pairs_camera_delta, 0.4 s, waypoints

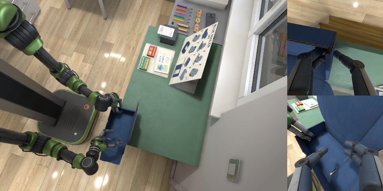R -173 238 1096, 64 -29 72, 62 74 -26, 40, tips 0 -27 146, 12 32 147, -12 29 147. L -155 81 1227, 26 45 85, 21 -89 41, 6, tips 0 3 144, 12 -20 146, -12 -20 146. Base. Camera 1995, 3 -29 -96

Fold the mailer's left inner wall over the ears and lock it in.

R: position x=+50 y=-95 z=+30 rotation rx=+7.0 ry=-12.2 rz=+9.3 grip=-7 thumb thumb_x=+0 thumb_y=+8 thumb_z=+0 index index_x=+0 index_y=-1 index_z=+0 middle middle_x=+0 middle_y=+0 middle_z=+0 | L: position x=-1 y=+0 z=+2 rotation rx=+0.1 ry=-0.1 rz=+0.0 grip=-6 thumb thumb_x=+0 thumb_y=-3 thumb_z=-1 index index_x=+0 index_y=+1 index_z=+0 middle middle_x=+0 middle_y=+5 middle_z=-1 | base forward=+0 left=+0 turn_left=+0.0
